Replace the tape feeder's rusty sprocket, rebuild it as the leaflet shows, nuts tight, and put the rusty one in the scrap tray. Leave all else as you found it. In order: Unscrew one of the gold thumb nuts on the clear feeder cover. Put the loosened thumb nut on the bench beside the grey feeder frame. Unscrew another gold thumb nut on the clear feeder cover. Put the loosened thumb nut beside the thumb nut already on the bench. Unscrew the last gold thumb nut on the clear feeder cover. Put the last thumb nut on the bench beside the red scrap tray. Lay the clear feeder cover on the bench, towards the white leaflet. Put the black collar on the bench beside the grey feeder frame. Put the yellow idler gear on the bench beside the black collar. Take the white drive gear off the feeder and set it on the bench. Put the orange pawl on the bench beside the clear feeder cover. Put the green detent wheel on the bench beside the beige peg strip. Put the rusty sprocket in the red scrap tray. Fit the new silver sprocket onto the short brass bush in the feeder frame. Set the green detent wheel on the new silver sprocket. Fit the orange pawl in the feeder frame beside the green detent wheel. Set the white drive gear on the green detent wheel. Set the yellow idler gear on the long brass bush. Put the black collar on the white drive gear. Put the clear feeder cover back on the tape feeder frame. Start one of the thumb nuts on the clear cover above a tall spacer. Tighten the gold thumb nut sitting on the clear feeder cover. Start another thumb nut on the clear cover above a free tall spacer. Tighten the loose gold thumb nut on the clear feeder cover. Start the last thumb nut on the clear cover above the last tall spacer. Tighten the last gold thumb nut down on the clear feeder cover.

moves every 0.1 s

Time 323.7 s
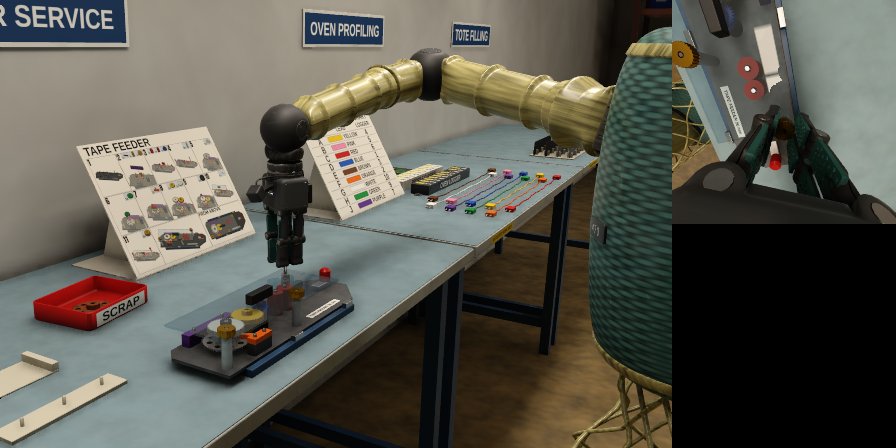C515 R477596556500600500445500584021e552519649

hold
hold
R500496500
R500491500
R500486499
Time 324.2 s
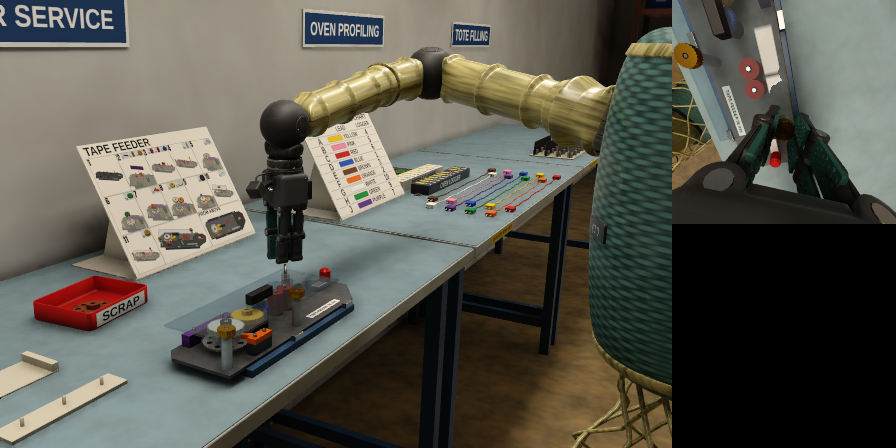C515 R477593556500600500445500584021e552518649

R500483499
R500482499
R500482500
R500486500
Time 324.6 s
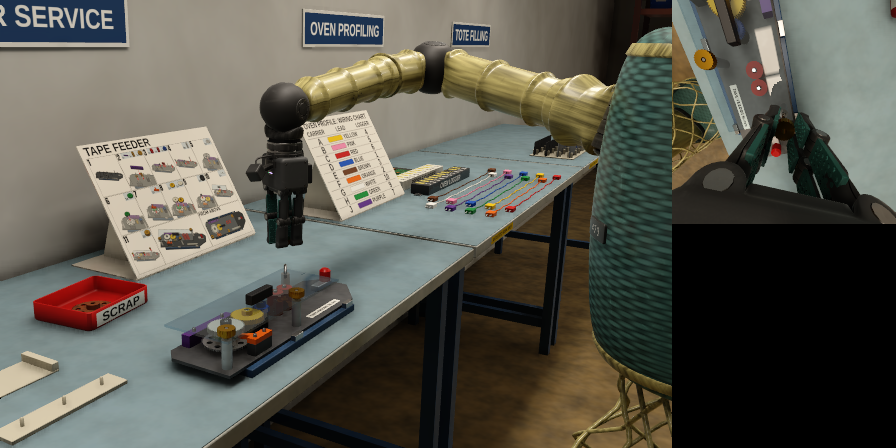C515 R477586556500600500445500584021e553515649

R500489499
R500494499
hold
hold
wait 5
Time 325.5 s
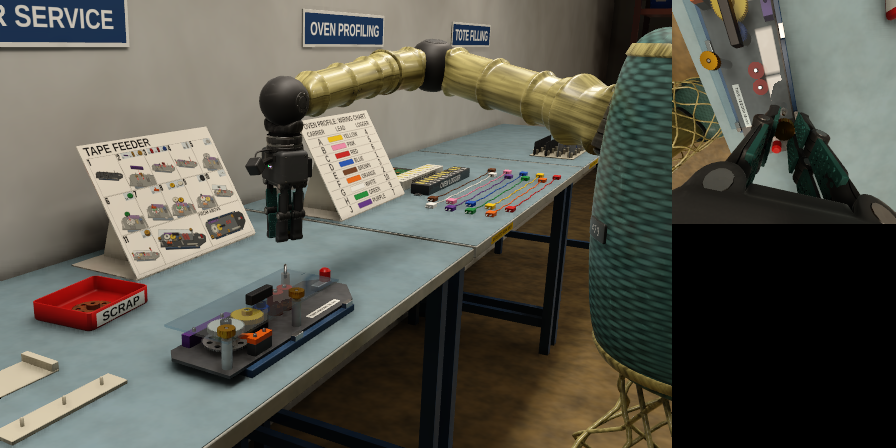C515 R477584556500600500445500584021e553514649

R501504500
R501510500
R501518500
R501523500
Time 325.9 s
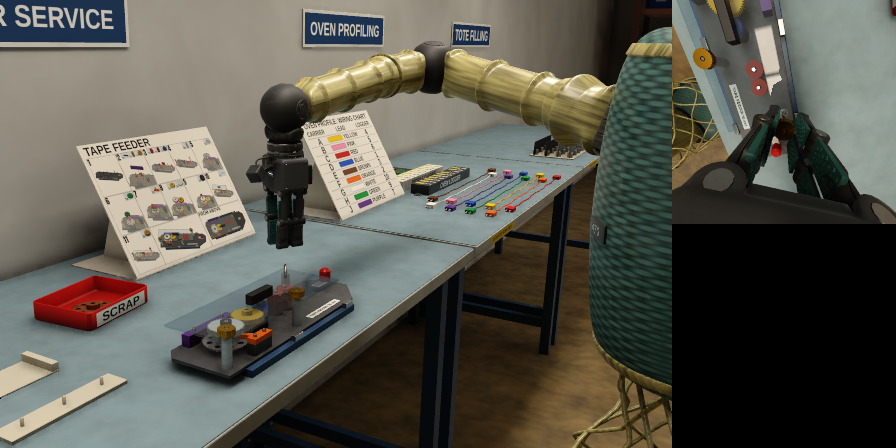C515 R477588556500600500445500584021e553515649

R501520500
R500513499e500509502
R500505499
hold
